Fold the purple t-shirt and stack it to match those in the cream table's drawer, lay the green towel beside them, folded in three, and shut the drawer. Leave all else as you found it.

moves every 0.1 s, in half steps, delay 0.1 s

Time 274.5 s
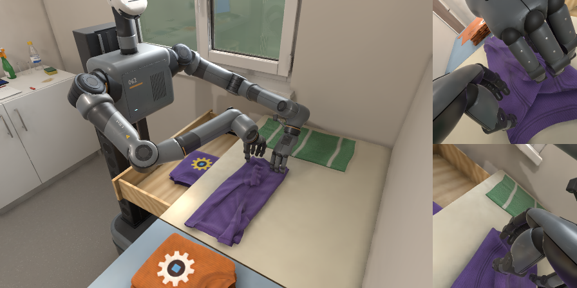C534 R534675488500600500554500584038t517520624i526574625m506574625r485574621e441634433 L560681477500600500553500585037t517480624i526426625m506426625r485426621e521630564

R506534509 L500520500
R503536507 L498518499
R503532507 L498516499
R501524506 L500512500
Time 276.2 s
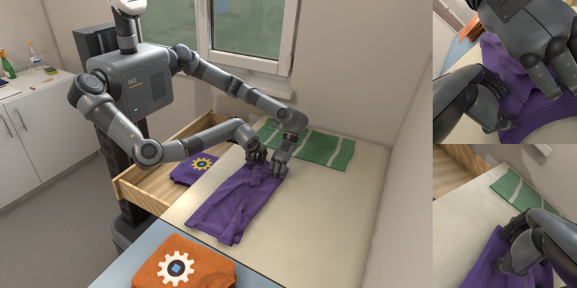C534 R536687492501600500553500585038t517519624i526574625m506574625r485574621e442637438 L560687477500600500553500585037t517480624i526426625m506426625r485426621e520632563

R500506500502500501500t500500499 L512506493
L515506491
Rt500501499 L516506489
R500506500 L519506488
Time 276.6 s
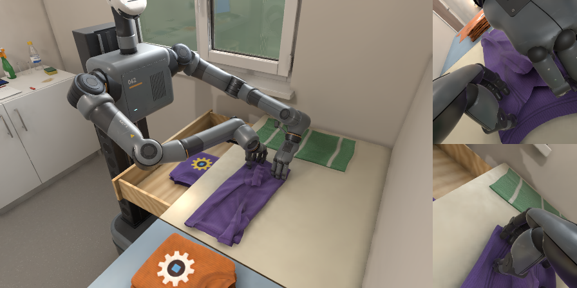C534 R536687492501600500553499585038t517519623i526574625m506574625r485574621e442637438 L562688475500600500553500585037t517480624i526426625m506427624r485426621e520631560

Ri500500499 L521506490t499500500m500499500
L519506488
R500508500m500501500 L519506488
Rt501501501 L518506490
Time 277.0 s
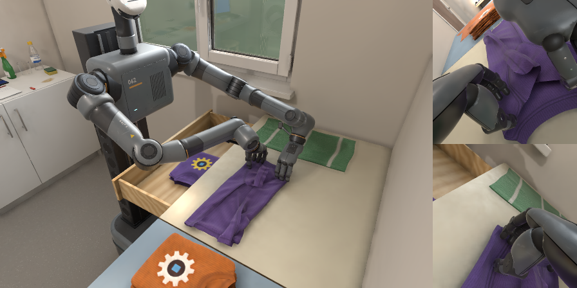C534 R536687492501600500553499585037t516520623i526574624m506573625r485574621e442637438 L566688473499600500553500585037t517480624i526426624m506427624r485426621e521630555

L514506492
Ri500501501r500499500 L510506495m500499501
Rt501505500i500498501m500498500r500495500 L508506495
Rt501507499i500496500m500497500 Li500500501
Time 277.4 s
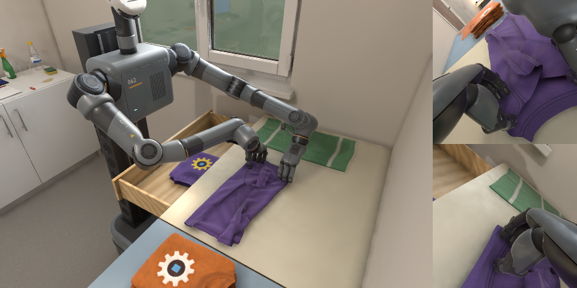C534 R536687492501600500553499585037t516520624i526574624m506574624r485573621e442637438 L568688472500600500553500585037t517480623i526426624m506426624r485426621e522629551

Rt501506499i500497500r500495500
Rm500497500r500496500
R500506500t501501500
hold
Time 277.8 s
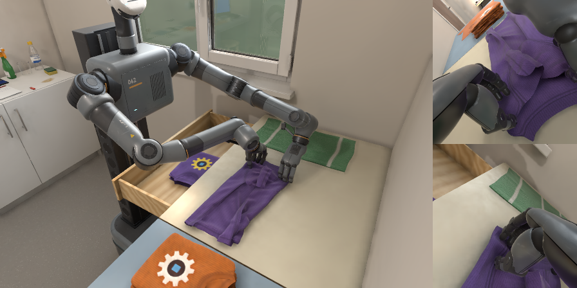C534 R536687492501600500553499585030t516524623i526571625m506570624r486567621e442637438 L568687472500600500553500585037t516480623i526427625m506426625r485426621e522629551

Rr500498500 Li500499500
Rt501503500i500498500m500499500 Lt500498500i500505499m500501500r500502500
Rt502514497i499492498m500496499 Lt500495500i499507499m500505500r500505500
R498508499t503528491i499485496m500491497
Rt505536485i498480493m500488496r500498500 Lt500496500i500505500m500505500r500505500
R500506500t504528487i499483494m500490497r500497500 L503508502t500496500i500504500m500504500r500505500
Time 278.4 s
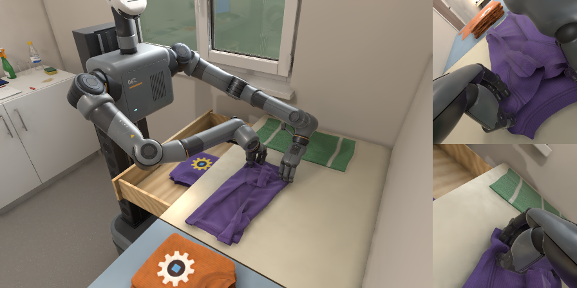C534 R536687492501600500553499585013t517535621i525564623m506566623r486565621e442637438 L568688471500600500553500585029t517477624i525432625m506430624r485430621e522629551

R500506500t504520490i499486495m500491498r500496500 Lt500496500i500504500m500504500r500505500
Rt504520490i499485495r500496500 L502508501t500496500i500505500m500504500r500505500
R500508500t504521489i499484494m500491497r500496500 Lt500495500i500505500m500504500r500505500
Rt504522489i499483494m500490497r500497500 Lt500495500i500505500m500504500r500505500
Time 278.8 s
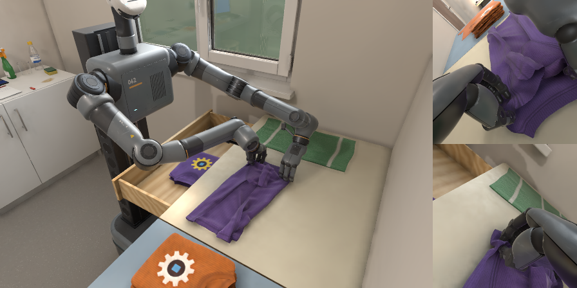C534 R536688492501600501553499585001t517544619i525560622m506561623r486561621e442637438 L568688471500600500553500585022t517473624i525435625m506435624r486436621e522629550

Rt505523488i499483494r500497499 Lt500495500i499506500m500504500r500505500
Rm500490497 Lt500494500i499506500m500504500r500505500
Rt505524488i499482493m500489497r500498500 L503510502t500494499i499506499m500505500r500505500
Rt505525487m500489496r500498500 Lt500494499i499507499m500505500r500505500
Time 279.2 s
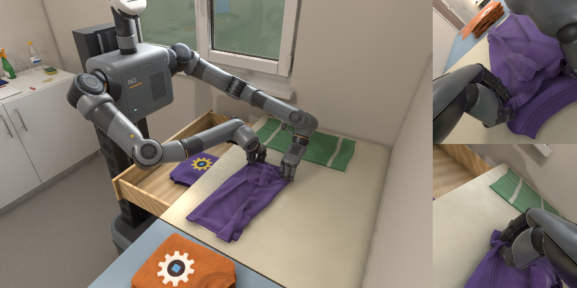C534 R536687492501600501553499585000t517543619i525559623m506560623r486558621e442637438 L568687471500600500553500585013t517469624i525440625m506439624r486442621e522629550

Ri498481492m500488496r500498500 Lt500494499i499507499m500505500r500505500
Rt505526486r500497500 Lt500495500m500505500r500505500
Rr500498500 Lt500495500i500501500m500505500r500505500
R499510497m500488495 Lt500498500m500506500r500505500
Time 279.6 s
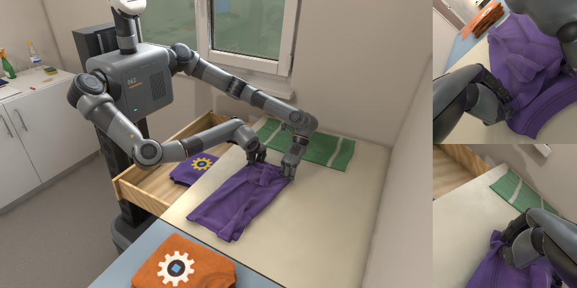C534 R536687492501600501553499585000t516543620i525559623m506560624r487556621e442637438 L568687471500600500553500585005t517465624i524445625m506443625r487448621e522628550

R499508497i498481492 Lt501493498i500505499m500503499r500503500
L501510503t502477491i499514494m500507496
Rt505527486 Lt505464483i498522490m500511494
Ri498480492r500499500 Lt506459478i498524487m500512493
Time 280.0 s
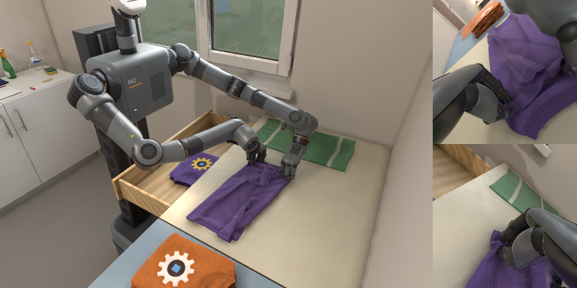C534 R536687492501600501553499585000t516543620i525559624m506560624r487555621e442637438 L568687471500600500553500585001t517464624i524447625m506446625r487452621e522629551

L502508501i498524488m500512494
Rm500487495r500498500
R499510497t506528485i498479491
Rm500486495
Rr500498499 L501510498
R499508497t506529484i498479490m500486494
Li498525488
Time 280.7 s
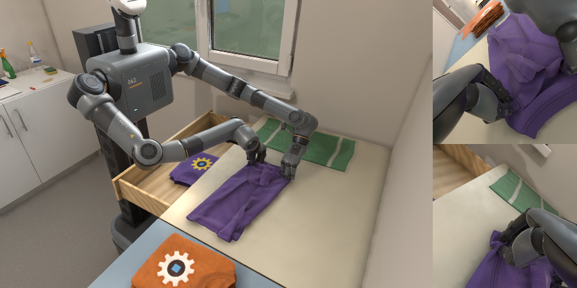C534 R536687492501600501553499585000t516543621i525558624m506559625r487554621e442637438 L568688471500600500553500585000t517462624i524446625m506446625r487452621e522629551

R499510497
hold
Lt506460478
Lm500513493
hold
R499508497 L502508501
Lm500513494
L502510501
R498510499r500499500
Li498525487
Lt506459478
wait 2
R500500500496500502500 L501500503497500501500
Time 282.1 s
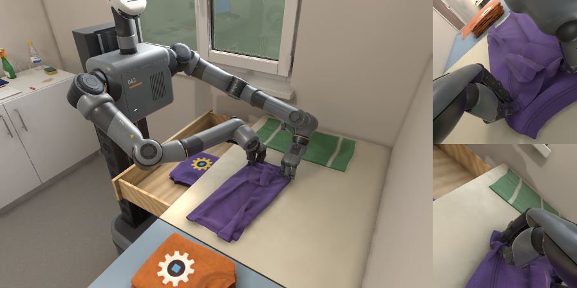C534 R536687492501600501553499585000t516543621i525558624m506559625r487553621e442637438 L568687471500600500553500585000t517463624i524447625m506446625r487452621e522629551

R502488501495500504500 L501488506m500513493
R502472504493500503500 L502472508494500501500
R502458508492500502500 L499460509492500502500
R502454508489500502500 L498456511490502501500
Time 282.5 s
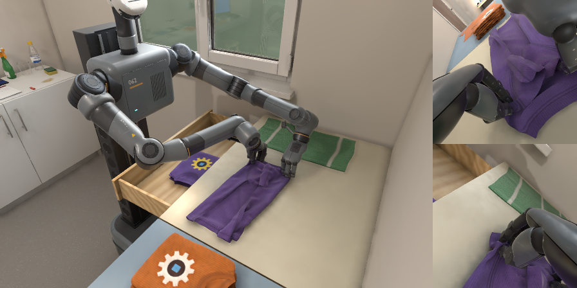C534 R537684492500600498553502584000t516543621i525558624m506559625r487553621e443635438 L569685472500600498553502585000t517462624i524447625m506446625r487452621e522629554

R502456508491500504500 L499456509493500500500
R503456507492500502500 L500458507493500500500
R501456506493500500500 L498458506493500500500
R500454504497500498500 L497456505498500499500
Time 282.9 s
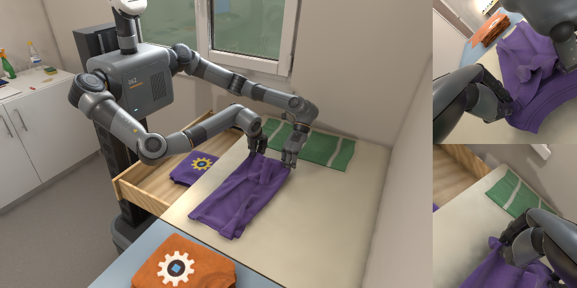C534 R537675493498600490553509584000t516543621i525558624m506559625r487553621e447631438 L568675474500600491553508584000t517462624i524447625m506446625r487452621e522628559

R497456501502500497500t506530484 L496456502502500497500
R496456500505500496500 L494456498505500496500
R494456498505500496500 L494458498505500496500
R495456497503500495500t506530483i498478490r500499500 L494458498505500496500
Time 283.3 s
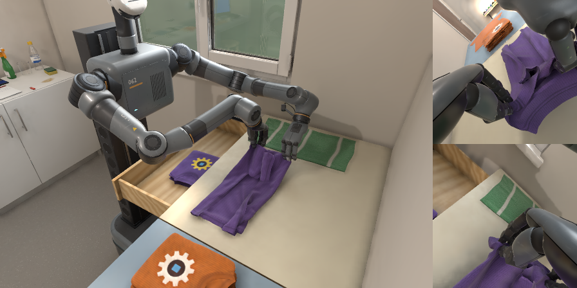C534 R537665494500600491554508584000t516543621i525558624m506559625r487553621e447628436 L568665475502600492553506584000t517462624i524447625m506446625r487452621e523625562

R494458498503498495500m500485493e497482479 L494458498505500496500
R492460497506498494500e494482475 L493460496503500495500
R489466491506500494500 L488466490503500495500
R483474482506500494500 L483474482507500493500
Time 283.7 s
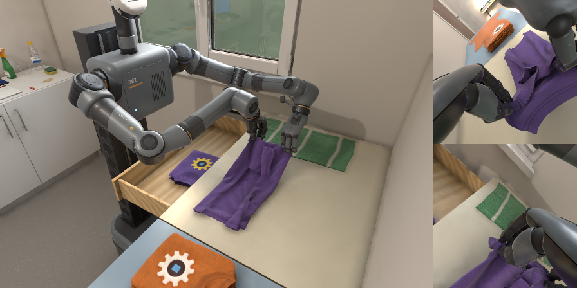C534 R535656494505600494553503585000t516543621i525558624m506559625r487552621e446625432 L566656474505600495553502584000t517462624i524447625m506446625r487452621e525622563

R480482475507500493500 L480482475510500492500
R478490472509500494500 L477488473507498493500
R478494474509498494500 L478494474507498493500
R483496482506498494500 L482496479506500494500
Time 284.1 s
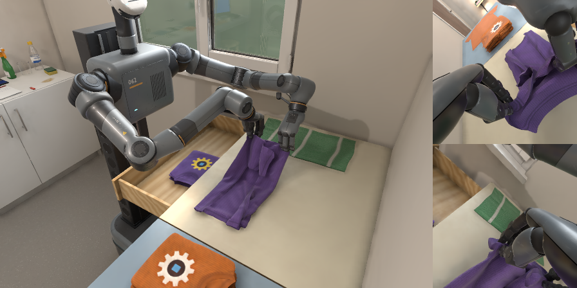C534 R532651489510600499553495584000t516543621i525558624m506559625r487552621e440628426 L562652470511599500553494585000t517462624i524447625m506446625r487452621e526620560

R490498486 L490498486
R495500492 L494500494501500498500
R498500499
R500500500500500500500
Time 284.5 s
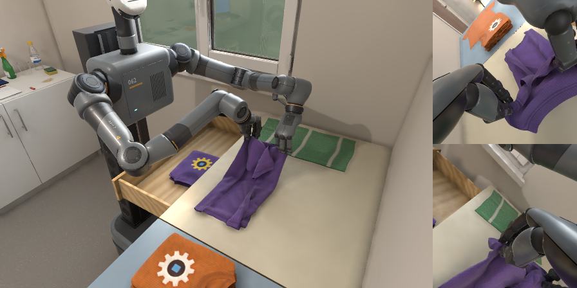C534 R529651486512599502553491585000t516543621i525558624m506559625r487552621e436630424 L560652467513599503552490585000t517462624i524447625m506446625r487452621e526620558

hold
R498500499
hold
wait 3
R493500493501500498500 L492500490501500498500e502494497
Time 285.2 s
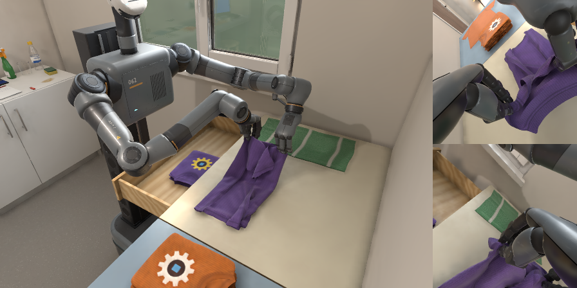C534 R529651486512599502553491585000t516543621i525558624m506559625r487552621e436630423 L560651467514599503552490585000t517462624i524447625m506446625r487452621e526620558

R483502482504500498500 L484502480504500498500
R474504469505500496500 L476502471504500498500
R470504462505498496500 L468504461504500498500
R468504461505498496500 L466504460505500496500
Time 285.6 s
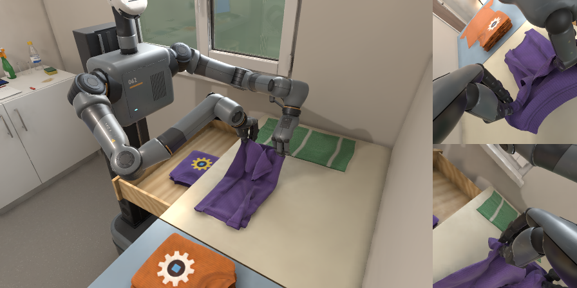C534 R525651481515599505552488584000t516543621i525558624m506559625r487552621e431632421 L556652462515599506552487584000t517462624i524447625m506446625r487452621e526619556

R468504461505500496500 L468504461505498496500
R467506462507500497500 L469506464505498496500
R467508462507498497500 L469506464505500496500
R470510462505498496500 L469508464505500496500
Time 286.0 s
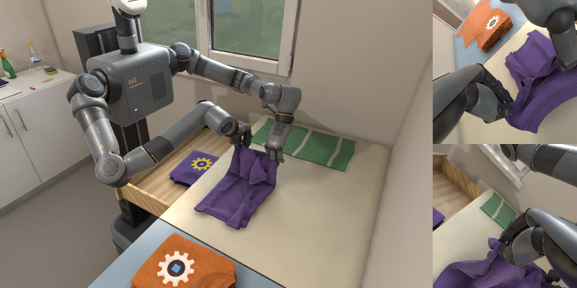C534 R518652473518598510551483584000t516543621i525558624m506559625r487552621e421635416 L549653453518598510551483584000t517463624i524447625m506446625r487452621e526619549

R471512463505500496500 L470512462505500496500
R470518465508500495500 L470516462506500494500
R470520465508498495500 L472520466506498494500
R470524465508498495500 L472522466506498494500
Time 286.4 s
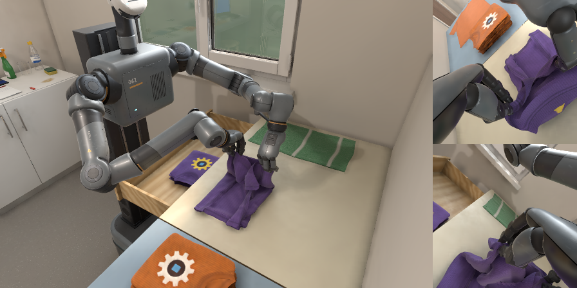C534 R512656465521597515550477583000t516543621i525558624m506559625r487552621e411637413 L543656445521597514550477583000t517463624i524447625m506446625r487452621e524620542

R472524466508498495500 L471524467508500495500
R474524467508500495500 L471524467508500495500
R474526467507500497500 L472524466506500494500
R474528467507498497500 L474526467506498494500
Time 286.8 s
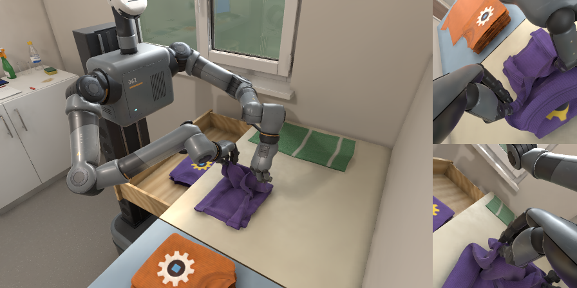C534 R506661458525595520548470582000t516544621i525558624m506559625r487552621e400640413 L537661438524595520548471582000t517463624i524447625m506446625r487452621e522620533

R474528467508498495500 L475528468509498494500
R473530468508500495500 L475530468508500495500
R474532469508500495500 L474530469506500494500
R477532469507498497500 L476530471506500494500
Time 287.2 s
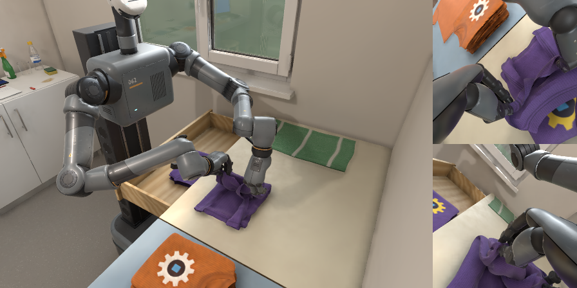C534 R501667450527593526547464581000t516544621i525558624m506559625r487552621e392642414 L532668431527593526547464581000t517463624i524447625m506446625r487452621e518620525

R478534472507498497500 L478532472506500494500
R481532474505500496500 L481532474505500496500
R483528478505500496500 L483526478505498496500
R487520483504500498500 L486520484
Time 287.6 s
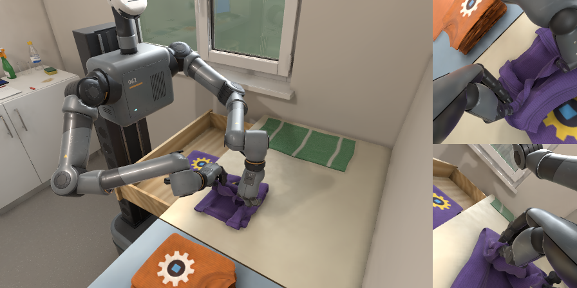C534 R496674445530590530545459579000t516544621i525558625m506559626r487552621e386644416 L527675425530591530545459579000t517463624i524447625m506446625r487452621e513620516

R490514489503500499500 L490514489502500497500
L496506495
hold
hold
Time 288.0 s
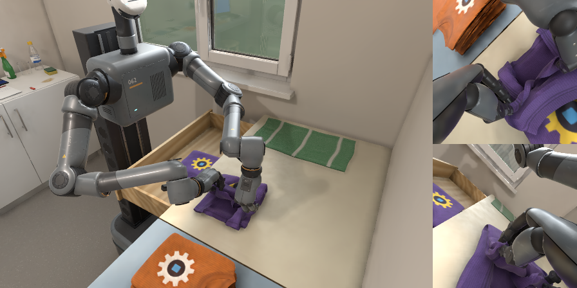C534 R495677442531590532545457578000t516544621i525558625m506559626r487552621e384645417 L526677423531589532544457579000t517463624i524447625m506446625r487452621e510620513

hold
hold
R497502498501498498500 L498504496503500499500
R494506494504498498500 L495506492
R492510490505500496500 L493510488506500499500
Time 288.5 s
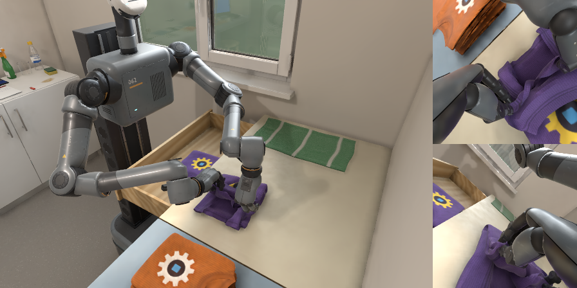C534 R495677442531590532544457579000t516544621i525558625m506559626r487552621e384645417 L526677423531589532544456578000t517463624i524447625m506446625r487452621e510620512

R489512488506500494500 L492512486507500497500
R487514487508500495500 L491512485505500496500
R490512486505500496500 L492512486505500496500
R490512489504498498500 L494512487505500496500
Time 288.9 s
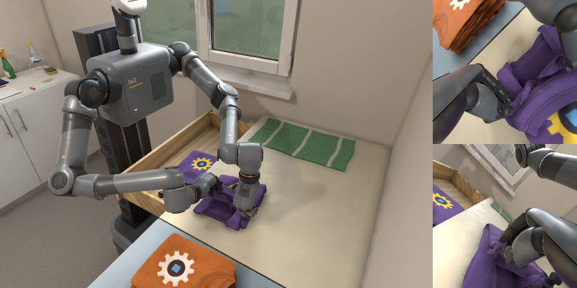C534 R493679440534587536542451577000t516544621i525558625m506559626r487552621e382647418 L524680420533587536543452577000t517463624i524447625m506446625r487452621e505619507

R492512490504498498500 L496510488505500496500
R494508491504500498500 L496508491504498498500
R494506494503500499500r500499500 L497504493
L498502496501500498500
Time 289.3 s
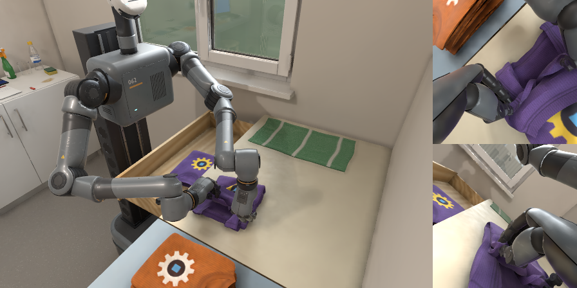C534 R491681438535585539541448575000t516544621i525558625m506559626r487552621e381648419 L523682418534585540541448575000t517463624i524447625m506446625r487452621e499617501

hold
hold
hold
L499500497496502502500
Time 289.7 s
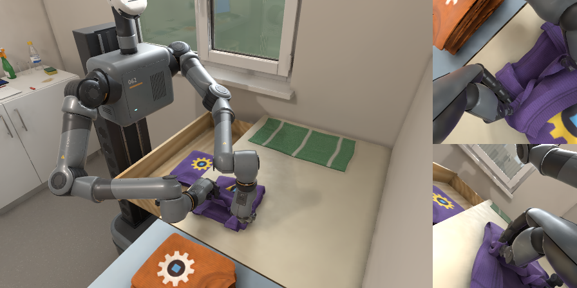C534 R491682438535585540541448575000t516544621i525558625m506559626r487551621e381648419 L523682417535585540541448575000t517463624i524447625m506446625r487452621e498616500

L496500495491502506500
L495500492488502507500
R501502503 L494500491490500505500
L494500491490500505500
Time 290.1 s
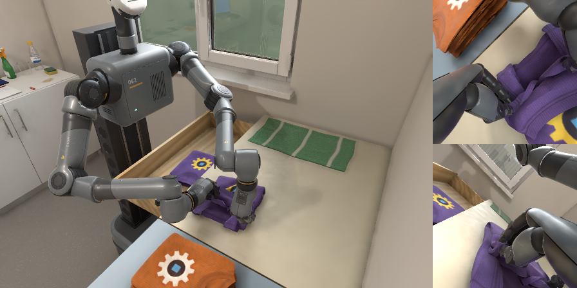C534 R491682438535585540541448575000t516544621i525558625m506559626r487551621e381648419 L522683416532588535544453577000t517463624i524447625m506446625r487452621e500618502

L495500492491502506500
hold
hold
hold
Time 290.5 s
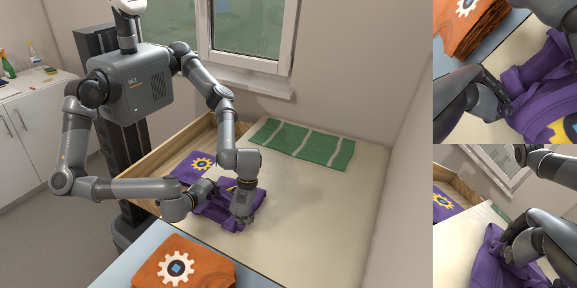C534 R491682438535585540541448575000t516544621i525558625m506559626r487551621e381648419 L521683414529591530546459579000t517463624i524447625m506446625r487452621e502619504

hold
Rt506527485i498479491m500486494r500501500 L499500497t506461479i498523489m500511494r500499500
R500500500499502502500t504514493i499489495m500493496r499506500 L498500496498498499500t503476489i499511494m500503497r499493500
Rt502493501i500502499m500503498r499511500 Lt501498497i501495499m500493499r498483502
Rt501483503i501509500m500508499r499515500 Lt500510499i501488499m500488500r498483500
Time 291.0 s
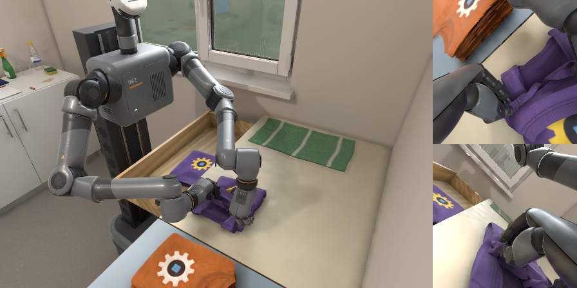C534 R491682438535585539542448575000t516543621i525559625m506559625r487554621e381648419 L521683414529591529545460580000t517462624i524447625m506445625r487449621e501619503

Rt501481503i501510500m500509499 Lt500512500i501486499m500488500
R500498500t500484502i501509501m500508501 Lt500513501i501488500
R501492498t500494500i500503500m500503500 L500492500t500505500i500495500m500497500
R499482497t500499500m500500501r500501500 L498484499t500501500i500500501m500501500r500499500
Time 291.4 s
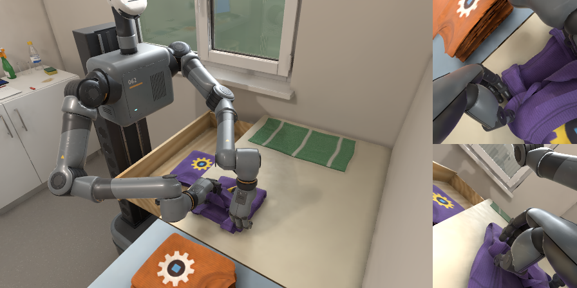C534 R491682438535585539542448575028t517524624i525569625m506569624r486567621e381648419 L521683414530591529545460580025t517474623i525432624m506432624r486434621e501619504

R498474496t500502500i500499500m500499500 L498474496t500497500i500499500m500499500r500501500
R496470495i500499500m500499500 L496468495t500493500i500501500m500501500r500503500
R496468495 L496468495t501489498i500503499m500502499
R498472496 L498474496t500500501i500501500m500501500r500501500
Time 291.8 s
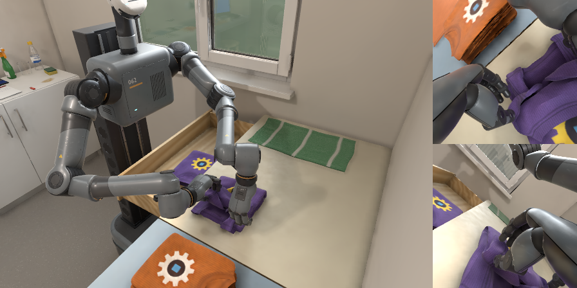C534 R490676437535585539542449575026t517526624i525568625m506568625r486568621e380646418 L520677413530591529545460580021t517470623i525432624m506433624r486435621e502617503

R499480497 L498480496t500505501r500497500
R499486497 L498486499
R498492499 L498492499
hold
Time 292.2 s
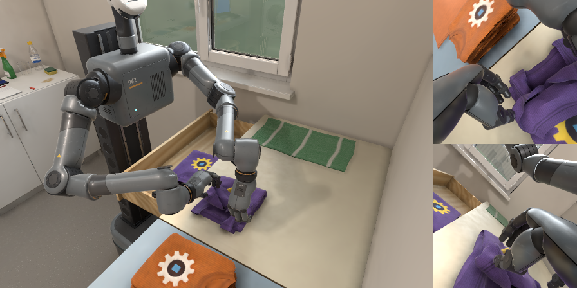C534 R490672436535585539542449575025t517526624i525568625m506568625r486568621e380645417 L520673412530591529545460580022t517472624i525433624m506434624r486434621e503616503

hold
hold
R506500506498500503500t500505500i500496500m500495500r500495500 L505500510497502505500t500494500i500504500m500504500r500505500e518502516
R510498514492500509500e509486486 L512500519492502509500
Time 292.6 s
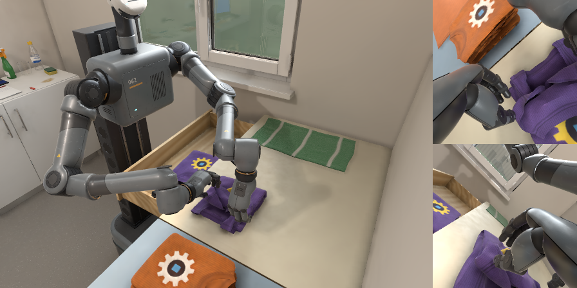C534 R490672436535585539542449575025t517526624i525568625m506568625r486568621e380645417 L519673412529591529545460580023t517473624i525433624m506434624r486433621e503616503

R517498522485500512500t500505500i500496500m500495500r500495500 L518500531487502513500t500494500i500504500m500505500r500505500
R519498526481500514500t500504500i500495500m500495500r500495500 L521498537482502517500t500495500i500504500m500505500r500505500
R521498527479502518500t500504500m500495500r500495500 L522498540481500519500t500496500i500504500m500505500r500505500
R521496527479502518500t500504500i500495500m500495500r500495500 L520498539482500517500i500504500m500505500
